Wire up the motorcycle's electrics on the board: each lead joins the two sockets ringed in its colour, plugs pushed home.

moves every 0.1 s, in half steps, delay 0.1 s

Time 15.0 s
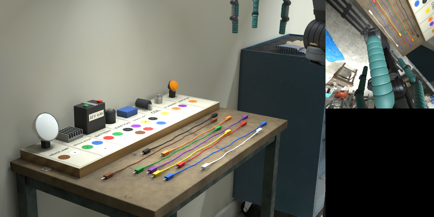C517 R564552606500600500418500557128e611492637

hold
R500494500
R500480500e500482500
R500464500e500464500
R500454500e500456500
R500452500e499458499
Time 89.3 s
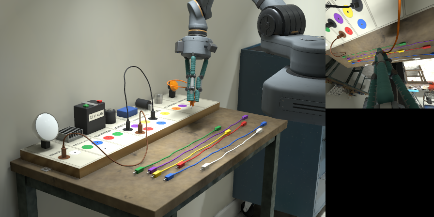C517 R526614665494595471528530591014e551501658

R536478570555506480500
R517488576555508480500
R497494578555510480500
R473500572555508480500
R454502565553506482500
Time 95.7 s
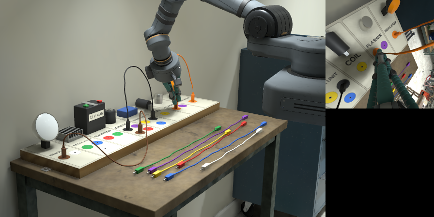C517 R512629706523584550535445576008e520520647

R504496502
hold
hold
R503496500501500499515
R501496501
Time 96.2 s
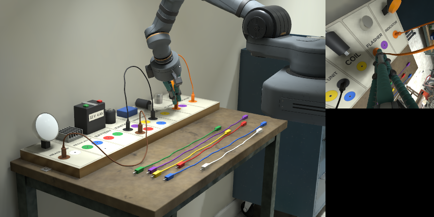C517 R512629706522585548535447577008e521518648

hold
hold
hold
hold
R499500499
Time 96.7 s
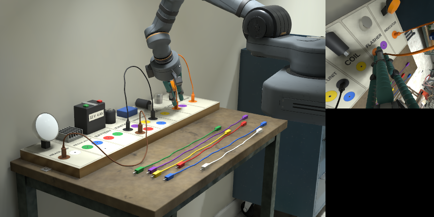C517 R512628706523584548535446577023e520518647

hold
hold
R500502500
R499488496
R495464488
R490436480502498496500
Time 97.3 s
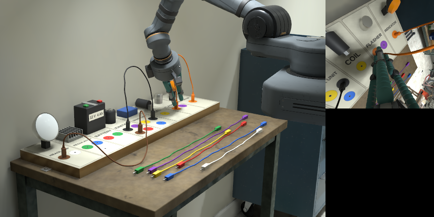C517 R512628706523584548535446577023e520518647

R489412472501492486500
R491402463500486476500
R497404452502484469500
R508424434502480463500
R523454415501480462500
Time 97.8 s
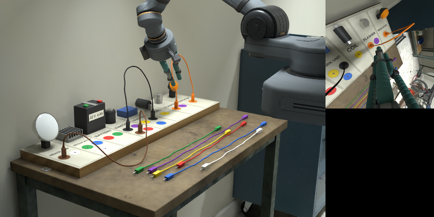C517 R510605697530580552519442579023e521504635

R535482404501480462500
R542506403504480462500
R545526406504480462500
R543540410501480462500
R543554416501480462500
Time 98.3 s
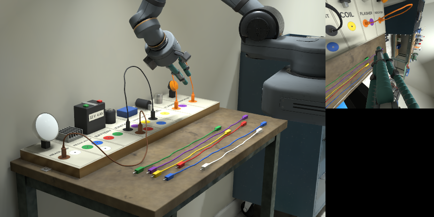C517 R519602673544566561483440578023e513502617

R542564427502480463500
R543576437501480465500
R542584451499482466500
R541588471499486472500
R539582492498492483500
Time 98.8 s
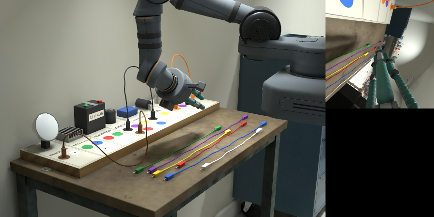C517 R530620654551549571450450570023e495526601

R535568509498496494500
R530550519
R517530517
hold
R499502501
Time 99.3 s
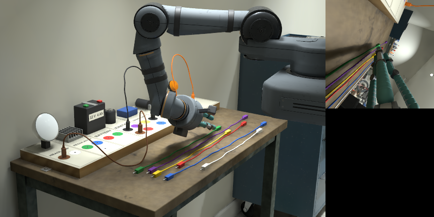C517 R539636656552544573443454568023e492545602

hold
hold
R512502516
R522504531
R529508538499500499500
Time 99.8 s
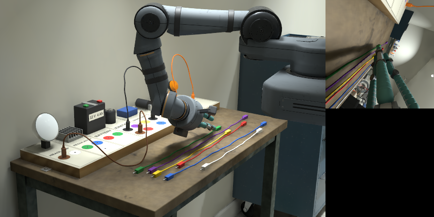C517 R539637657552545573443454568023e492545604

R529512538
R524518533
R514520522
R506516510
R503510503500500500477
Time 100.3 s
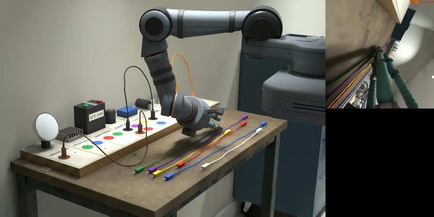C517 R546640666552545572443455569023e496550615

R501506501
hold
hold
R500502503
hold
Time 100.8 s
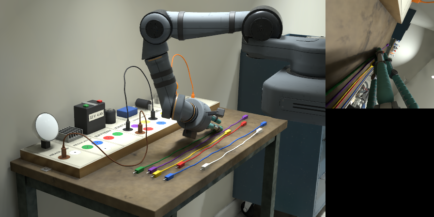C517 R546641667552545573443455569015e496551615

hold
hold
R500502500
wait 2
R497480497499500501500
R493456493496500501500
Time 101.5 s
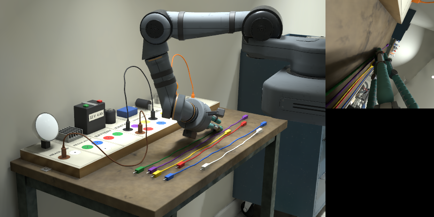C517 R546641667552545573443455569014e496551615

R480434480486504502500
R464422468474510504500
R451426458464514508500
R443436451458518510500
R439448447457522515500
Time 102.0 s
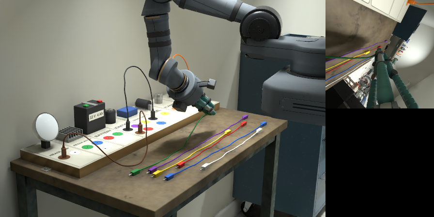C517 R538623659553562557450469581014e500523615

R437456444458524519500
R434464444460526525500
R432470442462528529500
R432476442464528535500
R432480442467528538500
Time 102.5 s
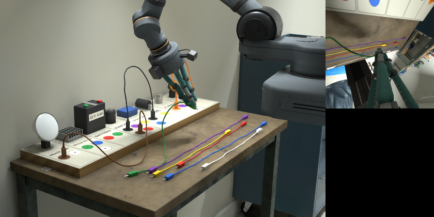C517 R521613644545587519474492596014e514500617

R434484447471526542500
R435488451475526544500
R436492458476524545500
R434494465477522547500
R435496481482520549500
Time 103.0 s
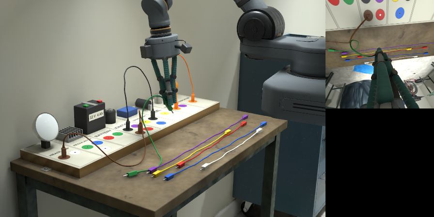C517 R504609632510599491495510599014e526491619

R438498491484518549500
R442500501486514545500
R444500510489512542500
R441502518492510539500
R419506532496508528500
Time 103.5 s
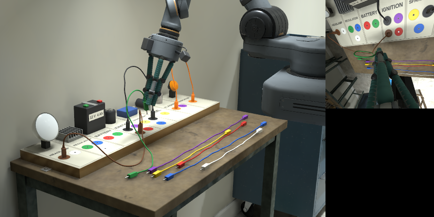C517 R488609630469593481503521598014e534489626

R401512542498504515500
R409526536500502508500
R430534527
R461536516
R487532506
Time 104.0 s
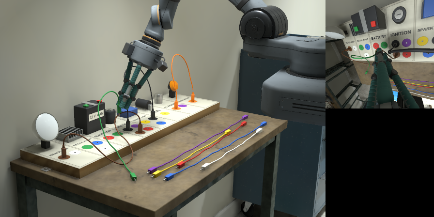C517 R468615639459589480503523597014e525500634

R497520503
R500508500500500500500
hold
hold
R500508494
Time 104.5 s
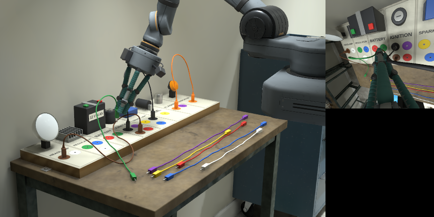C517 R467619639458589480503523597014e522503635

R500518492499500499500
R500524494
R501526499
R500530500
R500534500
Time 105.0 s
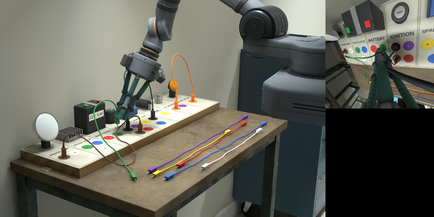C517 R467624638459589480503524597014e520506636

R500526500
R500516500
R500512500
R500512500
R500510500
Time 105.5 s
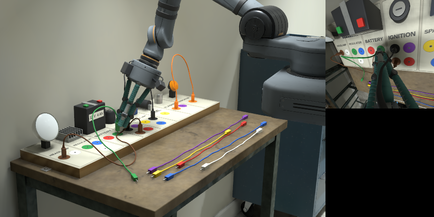C517 R467629638459589480503523597014e517511638

hold
hold
hold
hold
hold
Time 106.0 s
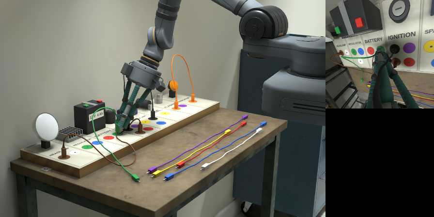C517 R467630638459589480503523597014e517511638

hold
hold
R501510499
R501514499
R501518499
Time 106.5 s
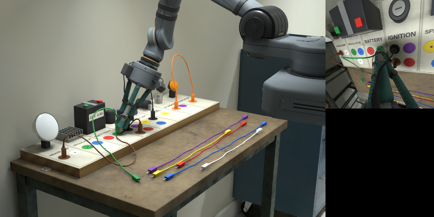C517 R467630638458589480503523597014e517512638

R501524499
R499528499
R499528499
hold
R500524497
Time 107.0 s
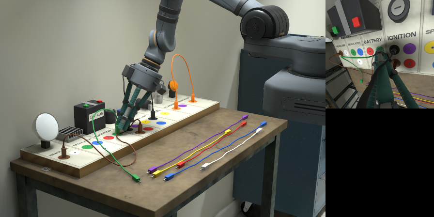C517 R467632639457588479503524597014e517514639

R500514497
R501502499502498496510
R501502499502498496508
hold
hold
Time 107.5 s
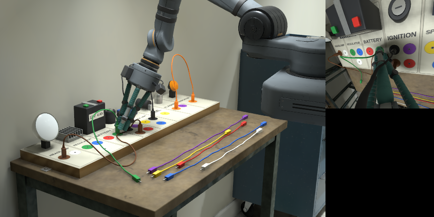C517 R467632638459589480502523597020e517513638

hold
hold
hold
R500498500
R499492499500500500497
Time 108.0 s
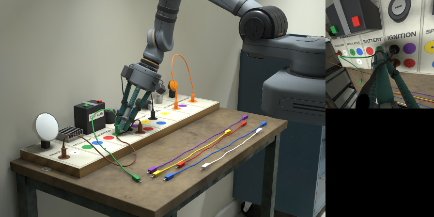C517 R467632638459589480503523597022e517513638

R497486500
R495482497
R492482497
R492484497
R493490498500500500480
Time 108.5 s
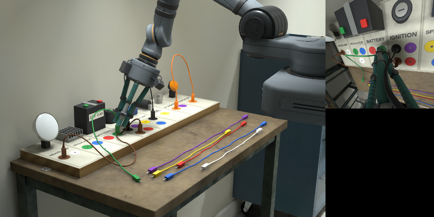C517 R466628638459589480503523597019e517510637

hold
R499502499
hold
hold
hold
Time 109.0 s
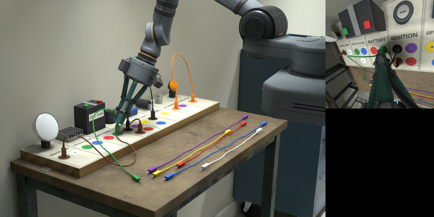C517 R465627638459589480503523597005e517509636

hold
R500510500
R500518500
R501526499
R501532499
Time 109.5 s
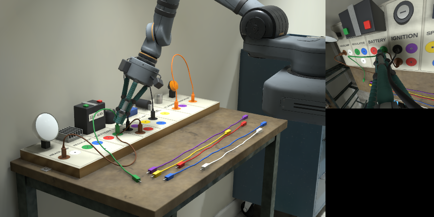C517 R465627638458588480502523597004e517510636

R501536499
R501536499
R501538499
R501536499
R503522497
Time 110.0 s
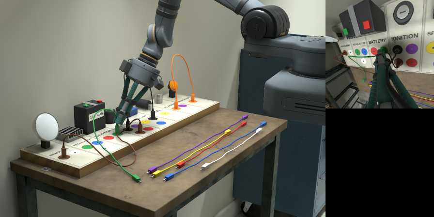C517 R465627638456587479502524597004e517511637

R503510497
R501508499
R501508499
hold
R501508499
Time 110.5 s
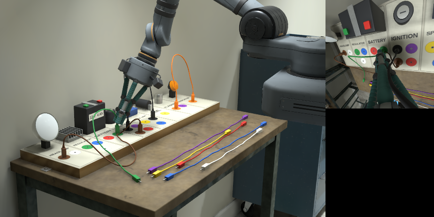C517 R465627638458589480503523597004e517510636

R501508499499500499517
R501506499
R500500500
hold
hold
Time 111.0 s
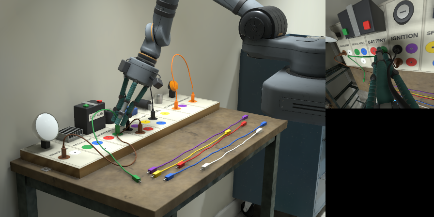C517 R465627638459589479503524597023e517510636

hold
R499496501
R504474504
R510446505500498500500
R514422504496492496500
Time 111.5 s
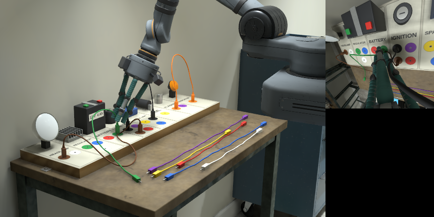C517 R466623638459589479503524597023e519508636

R515414502491484490500
R516416494487478485500
R515422463483470481500
R513440427480464475500
R504476400479462473500
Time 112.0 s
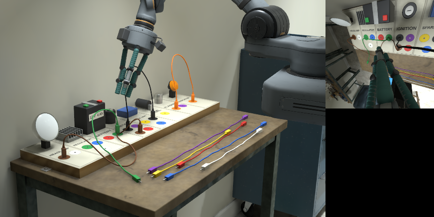C517 R470601633474590464488534593023e526499633

R497510385476462473500
R493534383477462475500
R495548389477462475500
R498560395477462475500
R500564409479466479500
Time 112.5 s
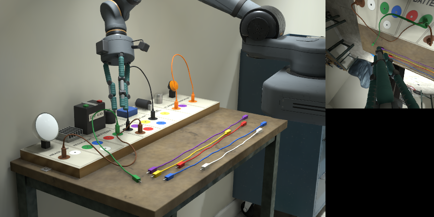C517 R469607604513582444469557576023e508514626

R501556432483474483500
R503548449487480488500
R504544456488482489500
R508550452491484490500
R515560444493488493500
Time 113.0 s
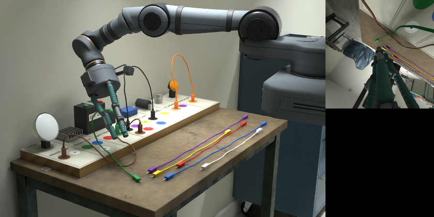C517 R470621588538570439462572559023e495546617

R519558446496494496500
R519544459e489496475
R513526475
R502510490
hold
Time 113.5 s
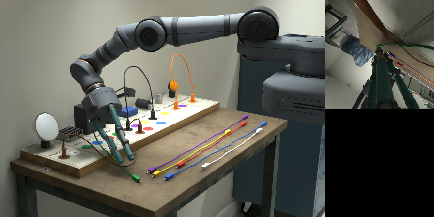C517 R475633576543567439463574555023e492555608

R500500503
hold
hold
R500500497
R508508488499502501500
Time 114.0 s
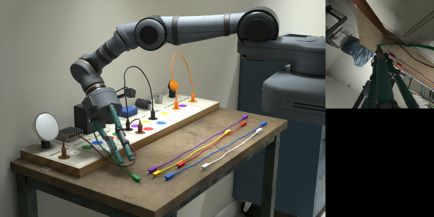C517 R475633577542567439462574556023e492554608

R517514477499504501500
R524520470500508500500
R523524469500508500500
R518526476500506500500
R511524485
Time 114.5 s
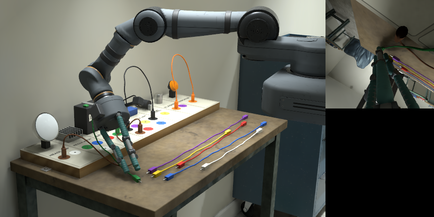C517 R479638570539567436465575557023e492548607

R505516493
R500510497501500501477
R499504499
R501504499
hold
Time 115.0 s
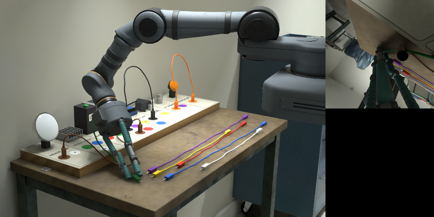C517 R480641569538567437465574557023e491549606

hold
hold
R500500497
hold
hold
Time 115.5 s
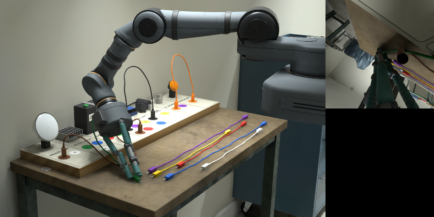C517 R481641568538567437465574557015e491549606

hold
hold
hold
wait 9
R499478501
R497452503506500500500
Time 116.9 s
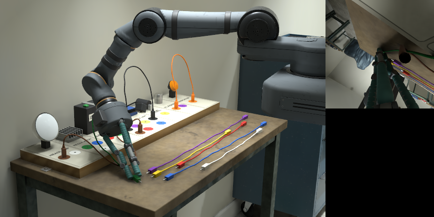C517 R481641568538567437465574557014e491549606

R497430505521504505500
R497422508535508512500
R492420515546510515500
R487424522550510514500
R478436530553510514500
